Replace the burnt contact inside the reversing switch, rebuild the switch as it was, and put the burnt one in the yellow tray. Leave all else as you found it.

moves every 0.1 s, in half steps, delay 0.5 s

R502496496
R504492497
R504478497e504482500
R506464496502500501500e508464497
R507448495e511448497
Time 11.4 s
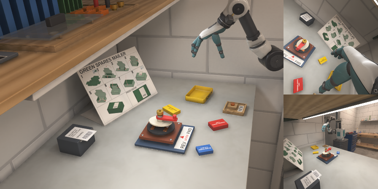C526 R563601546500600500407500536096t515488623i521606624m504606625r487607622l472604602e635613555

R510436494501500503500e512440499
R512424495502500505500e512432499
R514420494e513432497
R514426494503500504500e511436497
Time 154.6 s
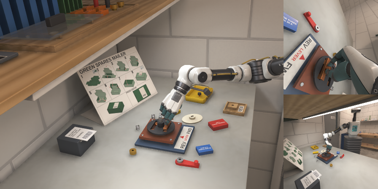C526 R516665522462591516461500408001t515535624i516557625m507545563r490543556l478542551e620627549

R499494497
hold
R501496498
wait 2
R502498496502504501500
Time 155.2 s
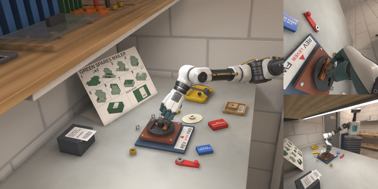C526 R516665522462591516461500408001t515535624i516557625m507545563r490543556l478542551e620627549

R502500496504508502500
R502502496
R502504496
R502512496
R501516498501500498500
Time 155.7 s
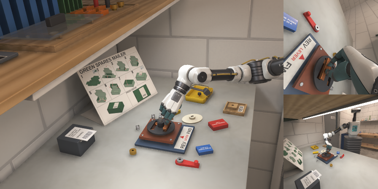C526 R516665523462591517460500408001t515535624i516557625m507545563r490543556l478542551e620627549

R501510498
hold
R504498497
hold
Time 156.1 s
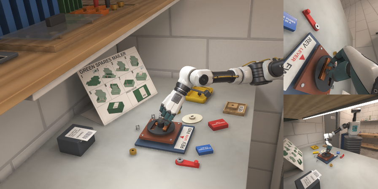C526 R516667522461590519458501409001t515535624i516557625m507545563r490543556l478542551e621629548

Rt502509497i501493498
R501498498t502506498i501494499
Rt500502499i500498499
Rt500499500i500501500
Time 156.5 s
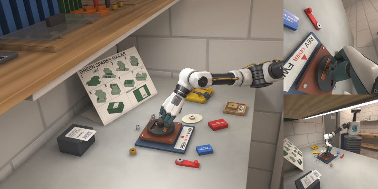C526 R516669522462590519458502409001t515535624i516557625m507545563r490543556l478542551e621631547

Rt500497500i500503499
Rt500495500i499505500
Rt500491500i499510500m500498504r500498504l500499504
Rt500493500i499511500m500499504r500499504l500499503
Rt500496500i499510500m499499507r500498507l501498505
Ri500507500m499500504r500500504l500500503
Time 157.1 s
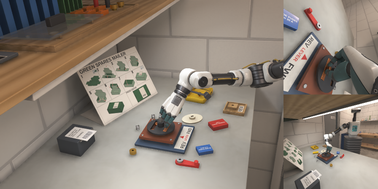C526 R516669522462591519458502409004t515533624i516559625m507545563r490543556l478542551e621630547

Ri500504501r500500503l500501503
Ri500501501m500500502r500500502l500500502
Rm500500502r500500502
Ri500499500m500500502r500500502
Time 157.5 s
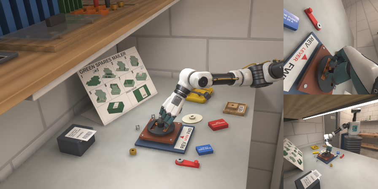C526 R516669522462591519458502409017t515525624i515571625m506544569r490541562l478540556e621631547

Ri500498500m500500502l501500501
Ri500497500m500500502r500499501
Ri500496500m500500502l501500501
Rm500500502l500499501
Ri500496500
hold
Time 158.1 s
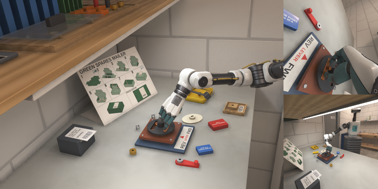C526 R516668522462591519458501409018t515525624i515572626m506543573r490541566l479540559e621630547

Ri501496499
R501494498
R501474498
R499450497i500500501
R495428502500502500500i499501500
R487418507500504500500
R470426518500508500500i500501500
R451448529499512502500
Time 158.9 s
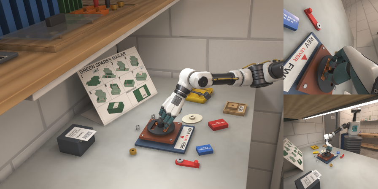C526 R516667522462591519457502410015t515525624i516567625m506543574r490540566l478539560e620629548

R429484542499518502500
R413514552499520502500
R409542550500522500500
R414558548500520500500
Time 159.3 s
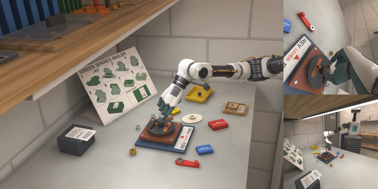C526 R514654524462590520456502410015t515525624i515567625m506543574r490540566l478539560e616623549

R430570540502518501500
R443574536502516501500
R462570525502512501500
R478562516
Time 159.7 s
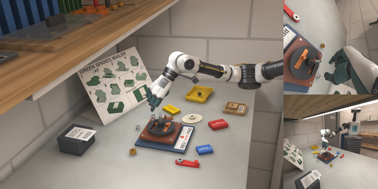C526 R496654535465591524443500418016t515525624i515568626m506543574r490540566l478539560e600630534

R492540507
R500514500
R503498499
R505496498
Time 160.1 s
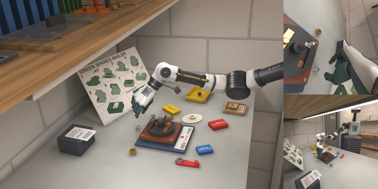C526 R483669542469591527435500424016t515525624i515568626m506543574r490540566l478539560e586627521

hold
R505508498501502503500
R507524499
R508532497
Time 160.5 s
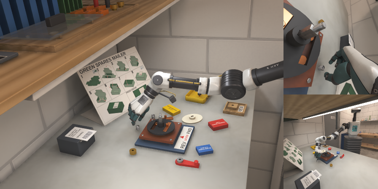C526 R482675543469591527434500425016t515525624i515568626m506543574r490540566l478539560e584625518

R505526498
R505516498
hold
hold
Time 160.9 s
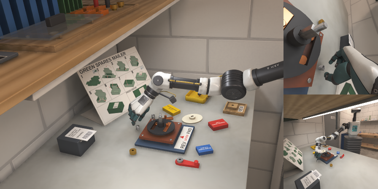C526 R482677543468590528434500425016t515525624i515568626m506543574r490540566l478539560e585626518

hold
hold
hold
hold
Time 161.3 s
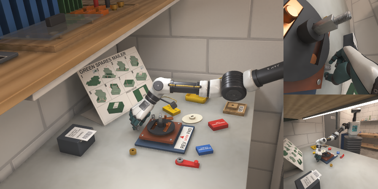C526 R482682543468590528433500425016t515525624i515568626m506543574r490540566l478539560e584626517

R505494498
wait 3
Rt500505500i500495500
hold
Ri500494500
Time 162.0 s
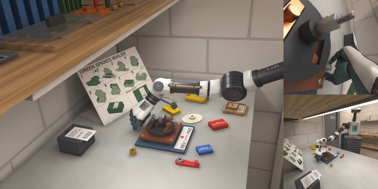C526 R482682544468590528433500425016t515525624i515568626m506543574r490540566l478539560e584626518

Rt500504500i500494500
Ri500494500
Rt500504500i501494500
Rt501503499i501496498
Rt501507498i501492497m500500497r500500498l501501498
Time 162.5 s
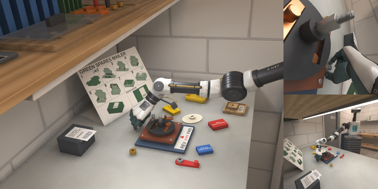C526 R482682544468590528433500425009t515529624i516563626m506543574r490540566l478539560e584626518

R504494497t501509497i501492497r500500497
R505486496t501510497i501492497m500500497r500500497l501501497
R507476495m500500497r500500497
R515460492500498500500t500508498m500500497r500500497l501500498
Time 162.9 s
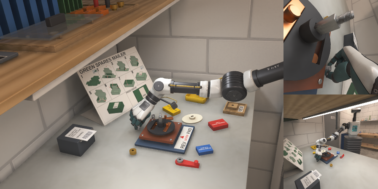C526 R482682544468590528433500425006t515530625i516559626m506543574r490540566l478539560e584626518

R524444488500494500500i501491498m500500497r500500497l500500498
R540428480500490500500
R552414473500486500500m500500497r500501497l500500498
R564404463500482500500
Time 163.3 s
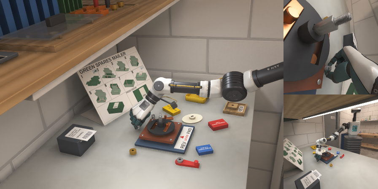C526 R483680543468590528433500425005t515531624i516559625m506544571r490540562l479540556e585627518

R571398458500478500500t501509498m500500497r500501498l500501498
R575406455498478499500
R575420455498478499500m500501497r500501498l500501498
R571444458499478497500
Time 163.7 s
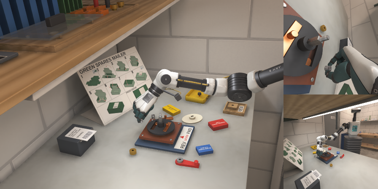C526 R491665539465590526440500420005t515531624i516559626m506544567r490541559l479540554e595632527

R565472461499480497500
R552508468498484499500r499502499
R540536475498488499500
R524558483498492499500
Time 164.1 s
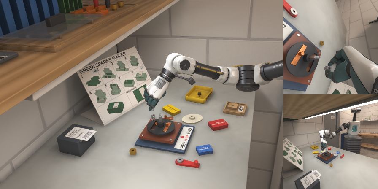C526 R504649531462590521451500413005t515531624i516559626m506544564r490541557l478541552e608626543

R512564490
R505556494
R504540497
R503520499
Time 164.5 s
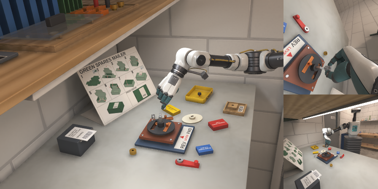C526 R515649524461590517462501408006t515531624i516559626m506545563r490543556l478541551e618616554

R501506498
hold
hold
hold
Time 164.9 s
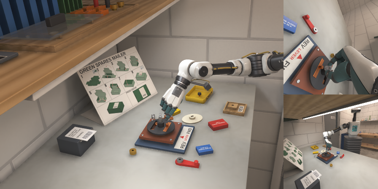C526 R517661523461591516463500407006t515531624i516559626m506545563r489543556l478541551e621622552

hold
hold
R499496497
hold
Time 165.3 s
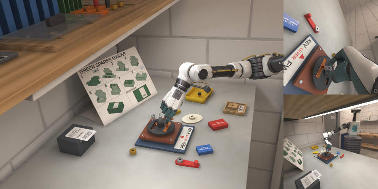C526 R517662523461591516463500407006t515531624i516559626m506545563r489543556l478541551e621623552

hold
R501498498
hold
R500498496
R497500492499500502500
R497500492
R498498495499500502500
hold
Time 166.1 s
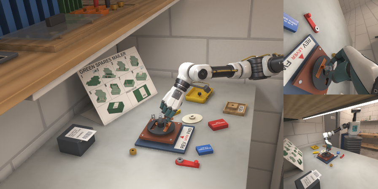C526 R516662523461591516463500407006t515531624i516559626m506545563r489543556l478541551e620624551

R501500498
R501506498
R501514498
R501518498
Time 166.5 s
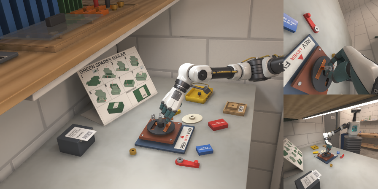C526 R516663522460590515463499407006t515531624i516559626m506545563r489543556l478541551e620625550

R501518498
R501512498t502509498
R504504497
R504500497
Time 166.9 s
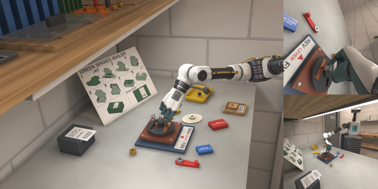C526 R516665522460590515463499407006t515531624i516559626m506545563r489543556l478541551e620626549

hold
hold
Rt501504499i501496499
R501498498t501500500i500499500
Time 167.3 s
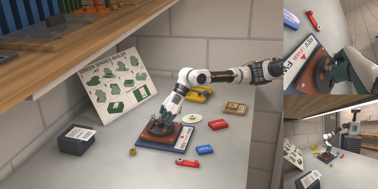C526 R515668522460590515463499407006t515531624i516559626m506545563r489543556l478541551e620628548

Rt500498500i500502500
Rt500496500i499504500
Rt500492500i499510499m500500502r500499502l500499501
Rt500494500m500497504r501496504l501497503
Rt500499500i500505500m500500505r500499505l501498505
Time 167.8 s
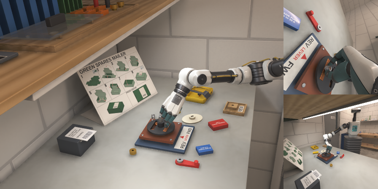C526 R516668522460590515463499407007t515530625i516560626m506545563r489543556l478541551e621628548

Rm500500504r500499503
Ri500499500m500502505r500501504
Rm500500506r500501504l500500502
R501484498m500499504r500501503
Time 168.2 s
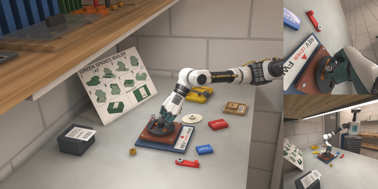C526 R516668522460590515463499407018t515523625i515569625m507543566r490541559l478539553e621628548

R501466498m500499503r500500502l501500502
R500444500l501500502
R501432503498504499500r500499501
R500430509497512496500l500500501
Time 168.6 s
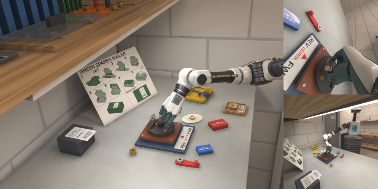C526 R516668522460590515463499407017t515525625i515569626m507544571r490541563l478539556e621628548

R500438518496522494500r500499501
R500454531494536490500
R500474543491548486500
R499494554489560486500
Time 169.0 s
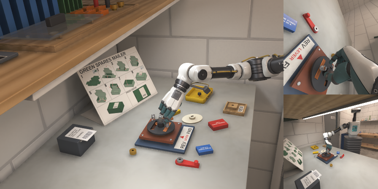C526 R516657523460591515461499408016t515525625i515569625m507543574r490541565l479539559e620621552

R498510560486566484500
R498526564483568485500
R497536566481570488500
R499544567480570490500
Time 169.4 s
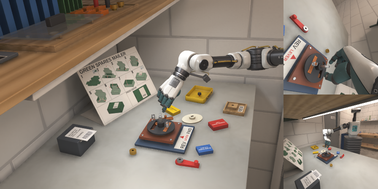C526 R516650529471594519441498419016t515525625i515569625m507543574r490540566l479539559e620612556

R502548566481570493500
R502552562482566495500
R504552554483556498500
R503548542486546502500
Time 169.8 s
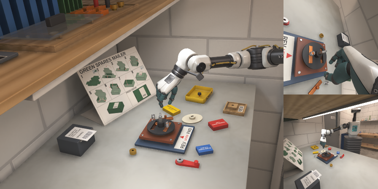C526 R516655543490598517410499456016t515525625i515569625m507543574r490540566l479539559e621615556

R504544531490534502500
R503532520495522502500
R501514507
R500500500500502500500
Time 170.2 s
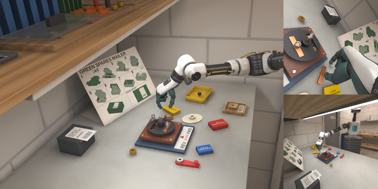C526 R516666556500600505400500501016t515525625i515569625m507543574r490540566l479539559e621622553

R502496496
hold
R501504498t500503499i500497499
R499520497t500508498i501493498m500500498r500500498l500501499
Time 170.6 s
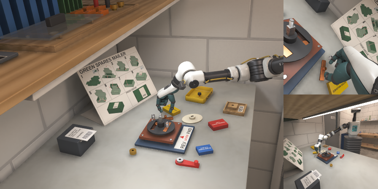C526 R516673560500600500402500518016t515525625i515569625m507543574r490540566l479539559e621626550

R499530497t500502500i500498500m499500500r499500500l501500500
R501528498t500504500i500497500m500500499r500500499l500500499
R501518498t501505499i501495499m500500497r500500497l501500497
Rt500498500i500502500m500501501r500500501l500500501
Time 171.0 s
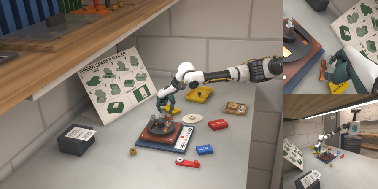C526 R516674560500600500402500518015t515526624i515568625m507543574r490540566l479539559e621626550

Ri499503501r500500502
Rm500500502l500500502
Rt500498501m500500501
Rt500504500i500495500
